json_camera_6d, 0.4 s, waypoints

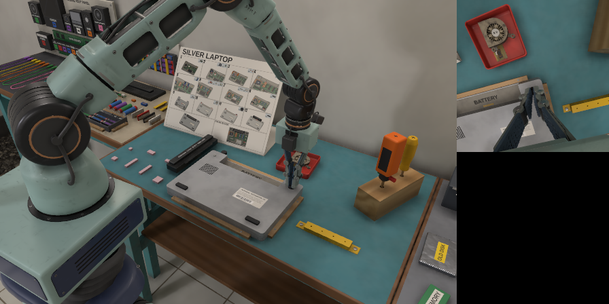R 180 78 1038, 2 82 57, 81 32 -49, 6. Base. Camera 709, -2 -83 -56
{"arm": {"position": [0.180, 0.078, 1.038], "rotation": [0.587, -0.472, 0.657, 0.809, 0.318, -0.494], "gripper": 0.006}, "base": [0.000, 0.000, 0.000]}

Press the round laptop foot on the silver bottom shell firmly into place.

{"arm": {"position": [0.180, 0.081, 1.040], "rotation": [0.588, -0.467, 0.661, 0.809, 0.322, -0.492], "gripper": 0.008}, "base": [0.000, 0.000, 0.000]}
